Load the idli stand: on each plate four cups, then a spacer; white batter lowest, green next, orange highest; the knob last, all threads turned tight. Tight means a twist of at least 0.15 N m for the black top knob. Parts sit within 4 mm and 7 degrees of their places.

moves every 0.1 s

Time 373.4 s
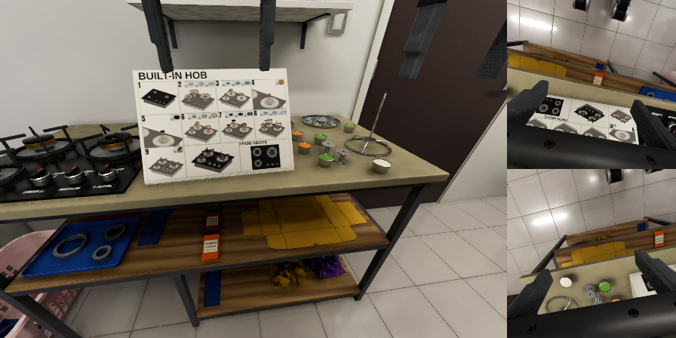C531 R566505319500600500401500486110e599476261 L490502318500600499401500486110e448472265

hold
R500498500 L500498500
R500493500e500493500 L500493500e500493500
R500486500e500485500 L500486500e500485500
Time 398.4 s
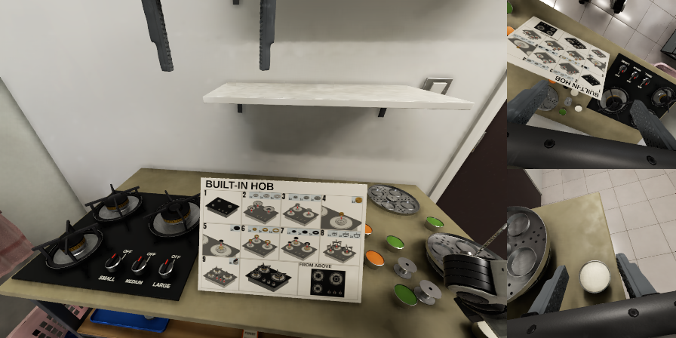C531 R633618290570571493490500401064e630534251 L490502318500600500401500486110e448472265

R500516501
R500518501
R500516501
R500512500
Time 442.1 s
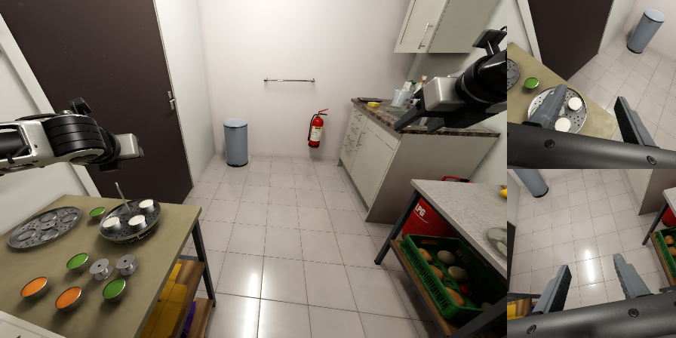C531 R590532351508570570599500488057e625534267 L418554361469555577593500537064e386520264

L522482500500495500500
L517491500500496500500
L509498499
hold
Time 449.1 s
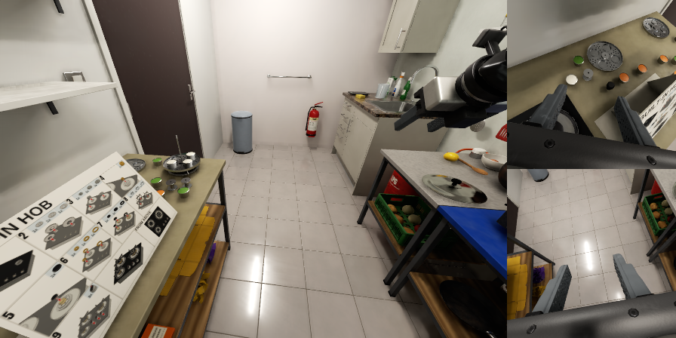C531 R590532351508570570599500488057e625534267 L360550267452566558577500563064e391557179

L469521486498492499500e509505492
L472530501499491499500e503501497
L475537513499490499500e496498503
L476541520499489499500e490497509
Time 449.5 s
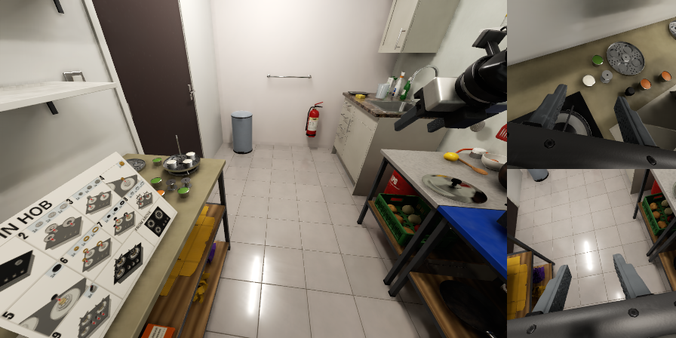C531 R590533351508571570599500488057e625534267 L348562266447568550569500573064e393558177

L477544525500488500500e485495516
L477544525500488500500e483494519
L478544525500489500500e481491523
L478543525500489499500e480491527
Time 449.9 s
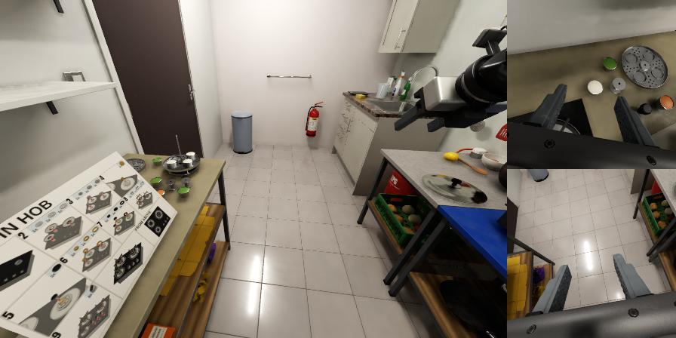C531 R590532351508570570599500488057e625534267 L338580276440569540555500583064e386556185

L478543525500489499500e477482532
L478543526500489499500e474469538
L478544525500489499500e473458549
L478543524500489500500e477456559
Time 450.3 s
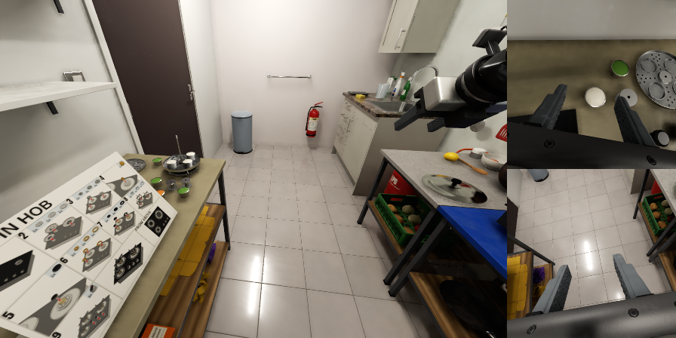C531 R590532351508570570599500488057e625534267 L328599286435570529541500591064e376544201

L481540522500491500500e485466563
L485534520500492499500e493478559
L491527513
L497520506500498500500
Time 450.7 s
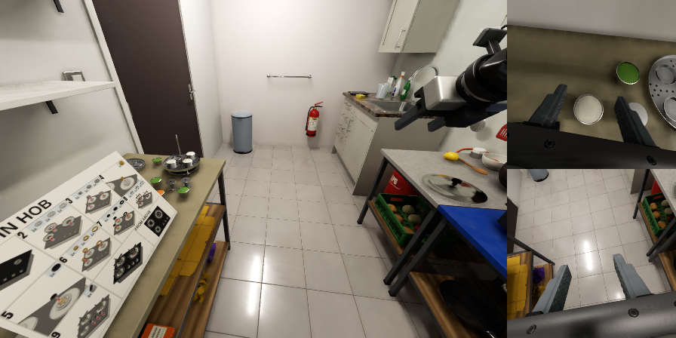C531 R590532351508571570599500488057e625534268 L321614293433571521530500595064e372533224

L500511501
hold
hold
hold
hold
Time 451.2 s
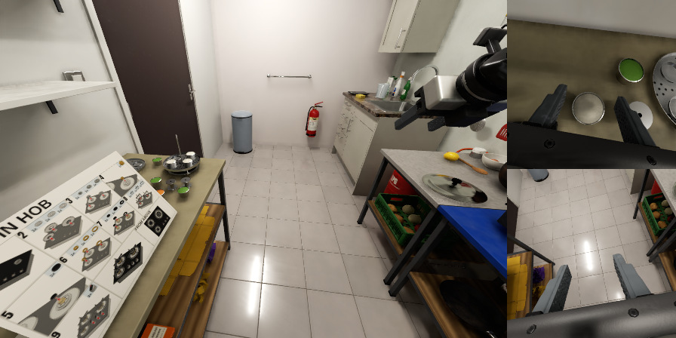C531 R590532351508570570599500488057e625534268 L321616294432571521530500596064e372533227

Re501494496 L500506501e501494510
L501512501e501496514
Re499499499 L501516500e501503512
Re499502501 L501518499e501509508
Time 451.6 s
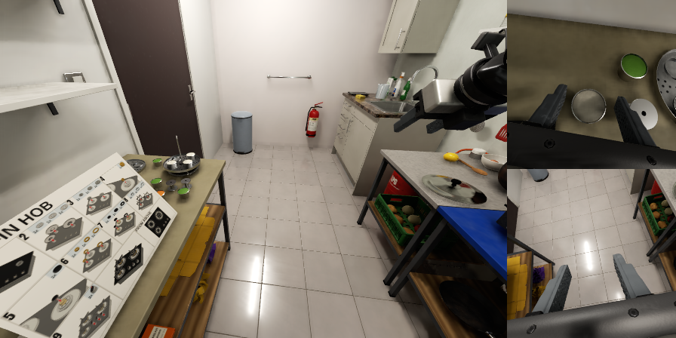C531 R590533351508571570599500488057e625534267 L321622294432570521529500596064e372533232

L501515501e502508508
L501512501
hold
L500502500
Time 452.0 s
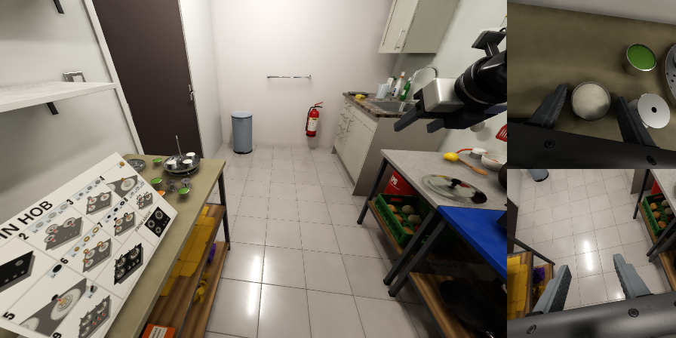C531 R590533351508570570599500488057e625534267 L322627294432570521530500596064e373536235

hold
hold
L500500500500500499460
L500500500500500499460
L500500500500500500460
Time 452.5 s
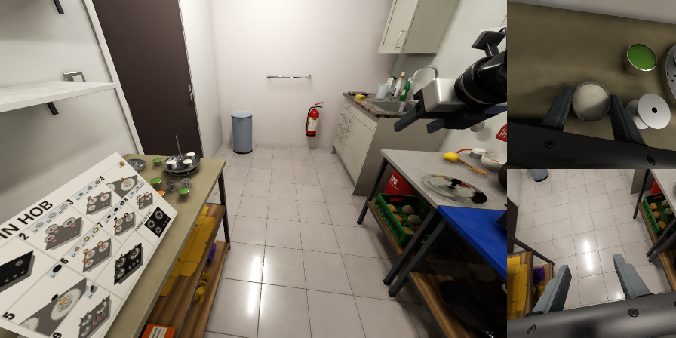C531 R590533351508571570599500488057e625534267 L321627294433571521530500596046e373536235

L500500500500500500490
L500499500500500500490
L500493500500500500490
Re499500500 L501485500e498500484
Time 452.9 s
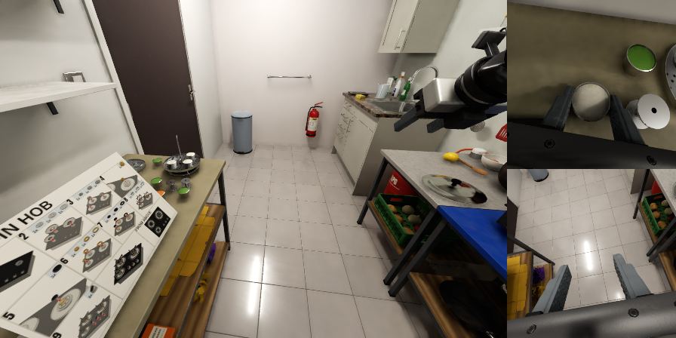C531 R590533351508571570599500488057e625534267 L321626294433571521530500596046e373535234

L502476496e498500474
L503470491e499498466
L505462487501499500500
L507456484
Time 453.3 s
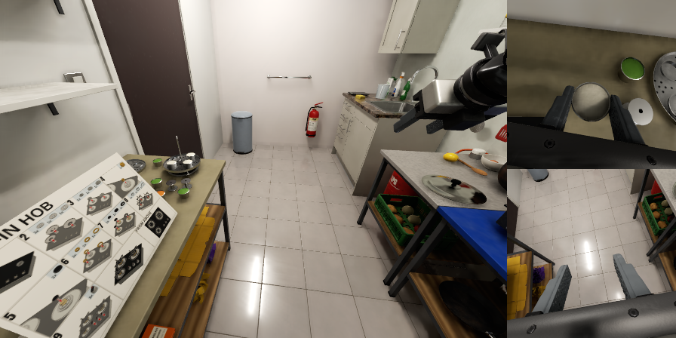C531 R590533351508571570599500488057e626534267 L323614291433571521529500596046e372535220

L509452482500499501500
L509450482
L510450483500499500500
L511450484
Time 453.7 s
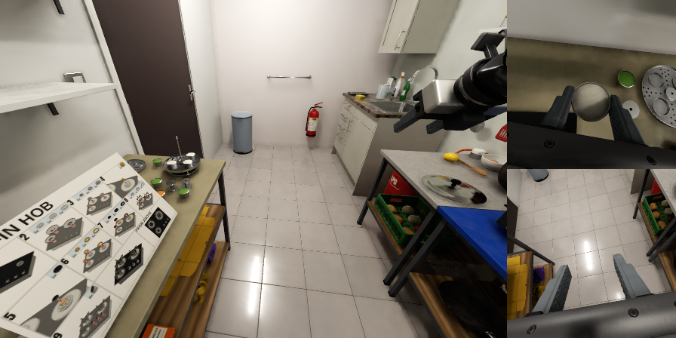C531 R590533351508571570599500488057e625534267 L327593283432571520528500596046e375536203

L513450486
L516450489
L522453496
L529458503
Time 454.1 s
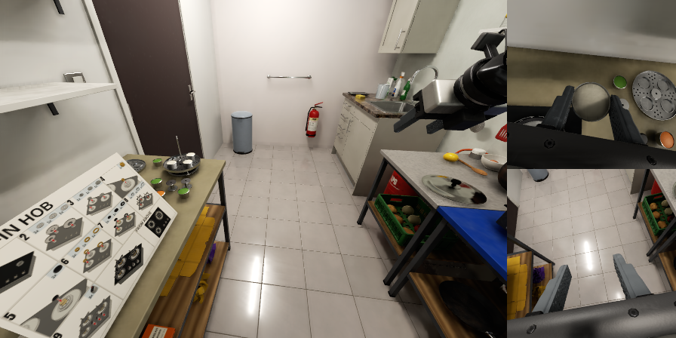C531 R590533351508570570599500488057e625534267 L334571278432571520528499596046e377537196

L536466511
L542473518500501500500
L545480523
L546486526
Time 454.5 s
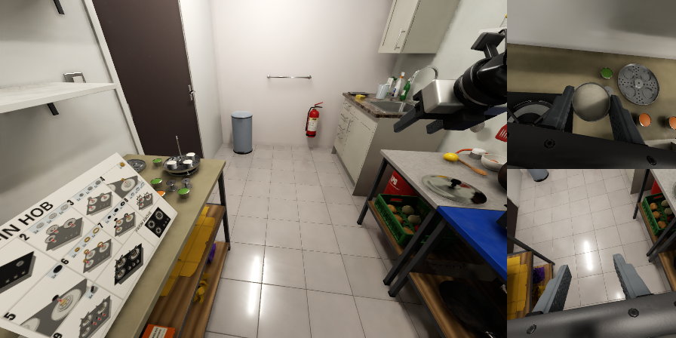C531 R590533351508570570599500488057e625534267 L351559284432570521529500596046e374535204

L547490528
L547492529
L546493530500501499500e499486551
Re500502501 L544494532e503483552
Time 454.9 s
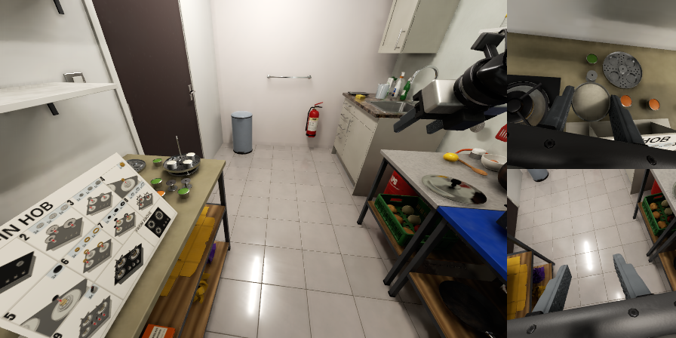C531 R590534351508571570599500488057e625534266 L371556296433571521530500596046e372530224

L541497535500501500500
L538501537
L535507537500499500500
L530512535500498500500e517491546
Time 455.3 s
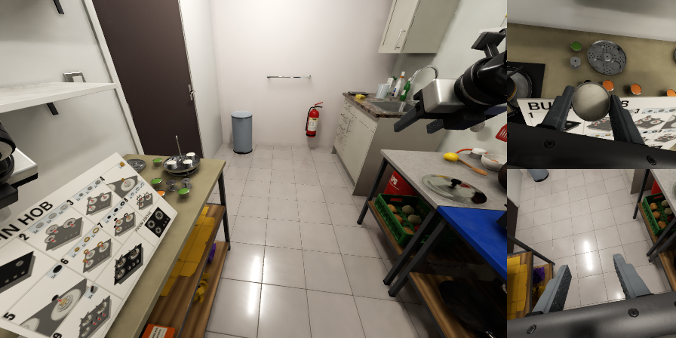C531 R590533351508570570599500488057e625534267 L387555312432571521529500596046e377524247

L524513529500498500500e518487537
L519512523501497499500e517485528
L514509516e513488519
L510506511500499500500e510493514
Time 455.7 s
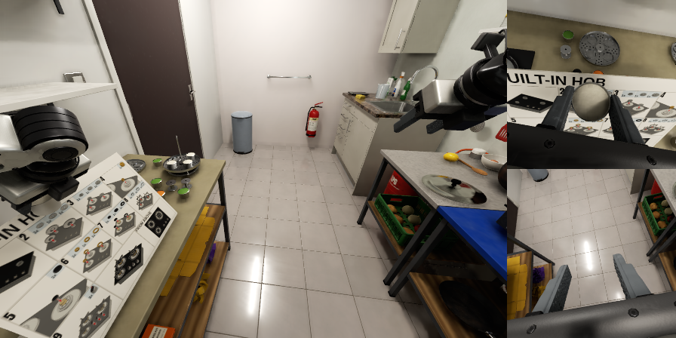C531 R590533351508571570599500488057e625534267 L396561322432571518525500597046e384519260

L505503506500499500500e505496507
Le501500502
hold
L499500499
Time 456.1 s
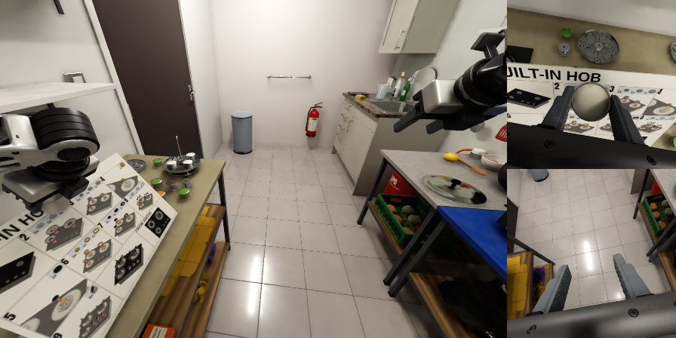C531 R590533351508570570599500488057e625534267 L397562324432571518525500597046e385518262

hold
hold
B500500495
B500500482
R501500500 L501500500 B500500464
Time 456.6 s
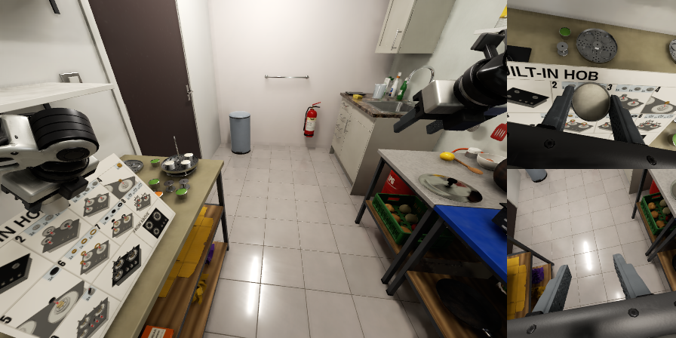C531 R590533351508571570599500488057e626534267 L397562323432571518525500597046e385518262

R502500499 L502499501 B500500448
R502500499 L502499501 B500500439
R501500499 B500500438
L500500500 B500500445
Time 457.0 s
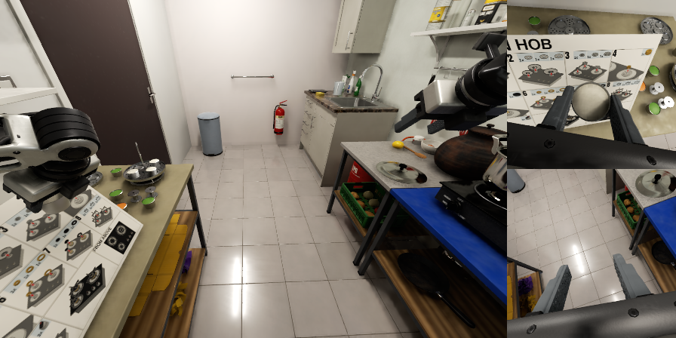C531 R590533350508570570599500488057e625534266 L397562324432571517525500597046e385518262

B500500459
B500500477
R498500501 L499500499 B501500493
L498500499 B505500500
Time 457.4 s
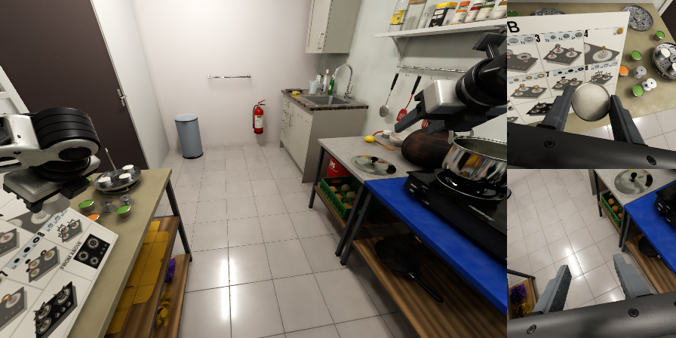C531 R590533350508570571599500488057e625534266 L397562324432571517525500597046e385518262

B510500501
B516500500
B521500500
B526500500
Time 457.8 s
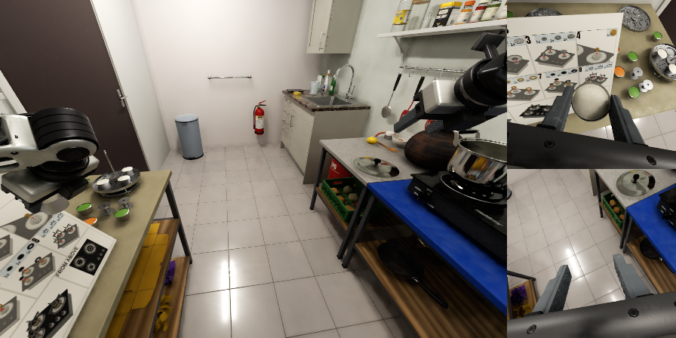C531 R590533351508570570599500488057e625534267 L397561324432571518525500597046e385518262

B532500500
B537500500
B541500500
B545500500
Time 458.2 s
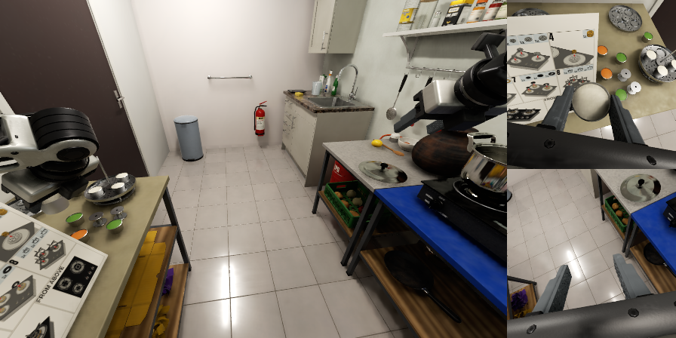C531 R590533351508570570599500488057e625534267 L397562324432571518525500597046e385518262

B550500500
B554500500
B557500500
B561500500
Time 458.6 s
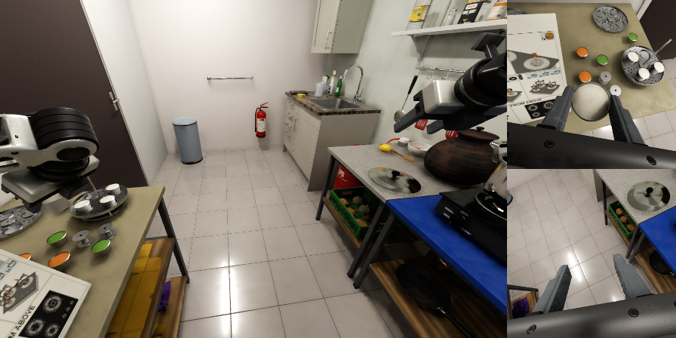C531 R590533351508570570599500488057e625534266 L397562324432571518525500597046e385518262

B564500500
B567500500
B569500500
B571500500
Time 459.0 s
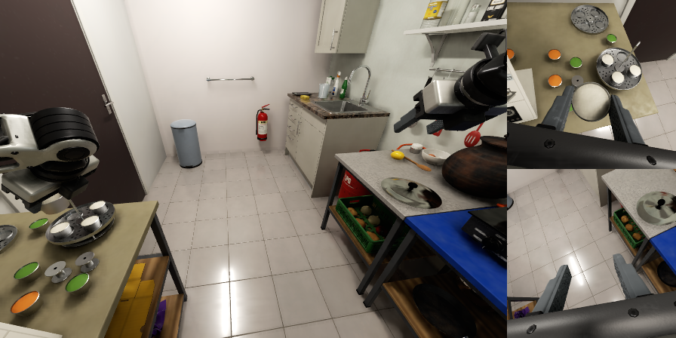C531 R590533351508570570599500488057e625534267 L397562324432571518525500597046e385518262

B573500500
B574500500
B575500500
B576500500
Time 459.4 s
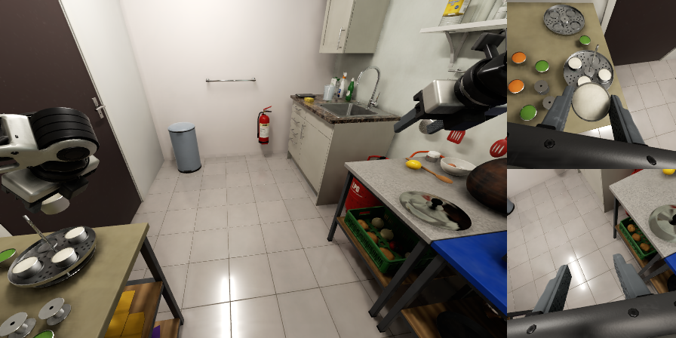C531 R590533351508571570599500488057e625534267 L397562324432571518525500597046e385518262

B576500500
B576500500
B575500500
B574500500
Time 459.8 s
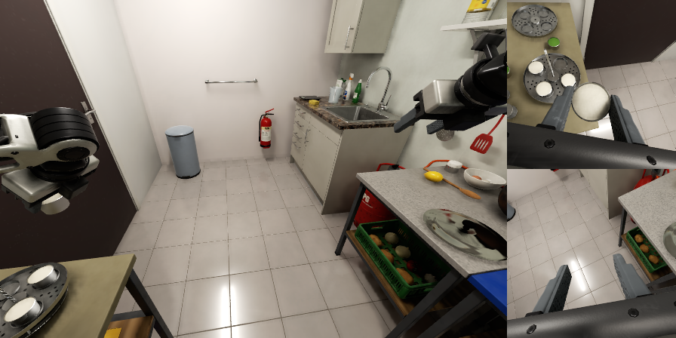C531 R590533351508571570599500488057e625534266 L397562324432571518525500597046e385518262

B572500500
B570500500
B568500500
B566500500
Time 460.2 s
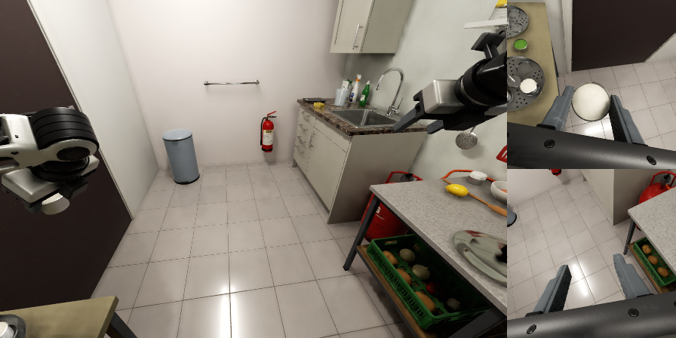C531 R590533351508571570599500488057e625534266 L397562324432571518525500597046e385518262

B564500500
R500500500 B560500500
B556500500
B552500500
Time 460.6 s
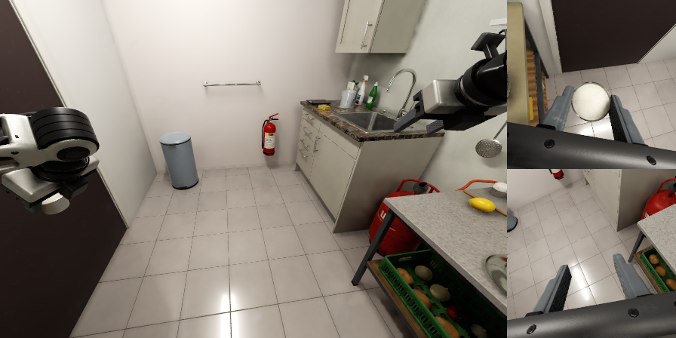C531 R590534351508571570599500488057e625534266 L397562324432571517525500597046e385518262

B549500500
B545500500
B540500500
B535500500
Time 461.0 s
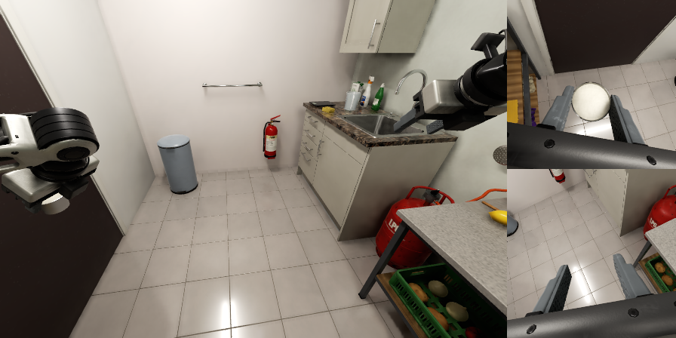C531 R590534351508571570599500488057e625534266 L397562323432571517525500597046e385518262

B530500500
B524500500
L500500499 B519500500
B514500500
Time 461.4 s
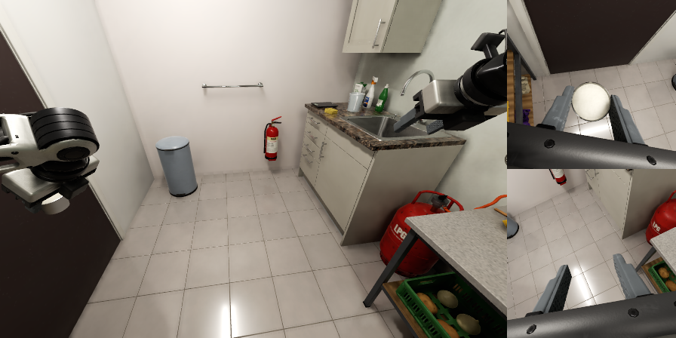C531 R590534351508571570599500488057e625534266 L397562323432571517525500597046e385518262

B509500500
hold
B501500504
B500500513
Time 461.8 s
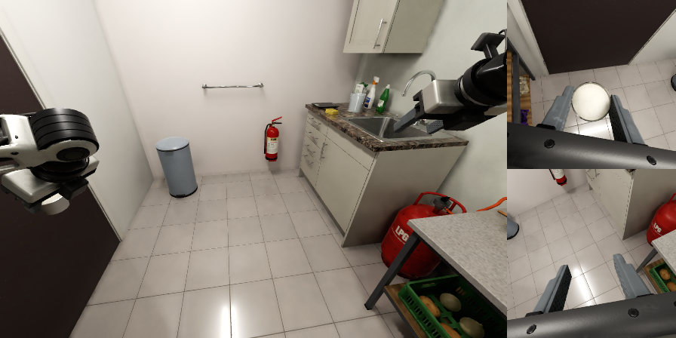C531 R590534351508571570599500488057e625534267 L397562323432571518525500597046e385518262

B500500523
R498500501 B500500532
L499500499 B500500541
B500500550
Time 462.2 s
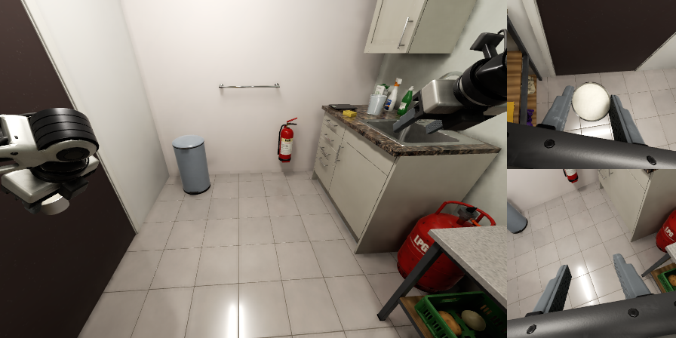C531 R590533351508571570599500488057e625534267 L397562323432571518525500597046e385518262

B500500557
R499500501 B500500563
B500500569
B500500574
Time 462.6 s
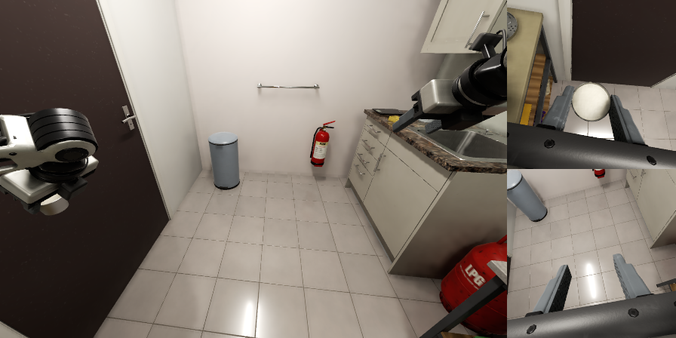C531 R590534351508571570599500488057e625534267 L397562323432571518525500597046e385518262

L499500499 B500500578
B500500581
B500500583
B500500583
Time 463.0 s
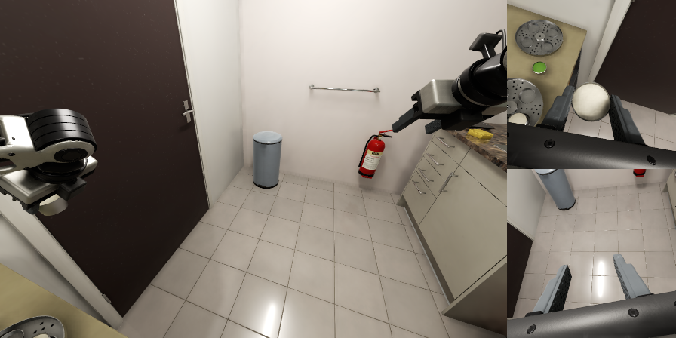C531 R590534351508571570599500488057e625535267 L397562323432571518525500597046e384519261

B500500582
B500500580
B500500577
B500500573
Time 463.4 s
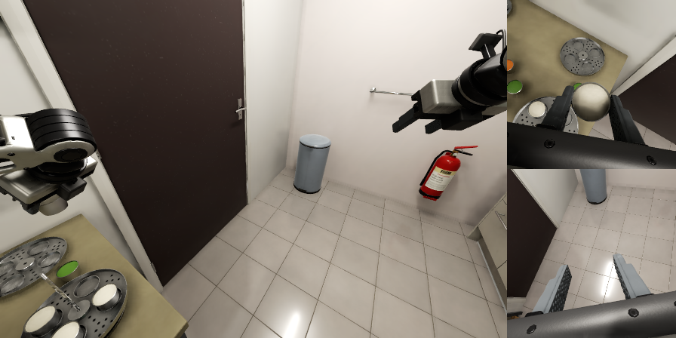C531 R590534351508571570599500488057e625534267 L397562323432571518525500597046e385518261

B500500568
L501499500 B500500561
B500500554
B500500547
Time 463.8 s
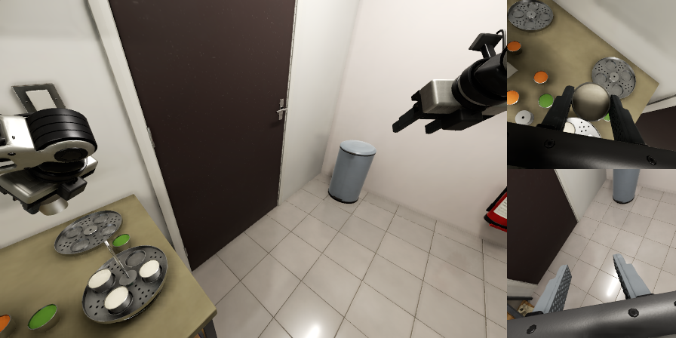C531 R590533351509571570599500488057e625535267 L397562323432571518525500597046e385518261

R501500499 B500500539
L501500501 B500500530
B500500521
R501500500 B500500511
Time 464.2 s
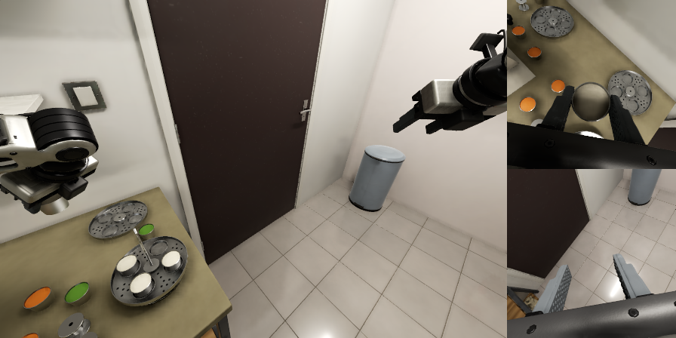C531 R590533351508571570599500488057e625534267 L397562323432571518525500597046e385518262

R502500499 L501500501
hold
hold
hold
